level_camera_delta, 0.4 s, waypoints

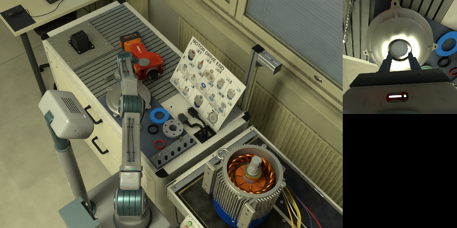R -195 1692 1384, 0 100 0, 88 0 -47, 45. Base. Camera 1798, 1 81 59, 100 -2 0

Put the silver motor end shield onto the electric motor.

R499539499500500500500 B500500500
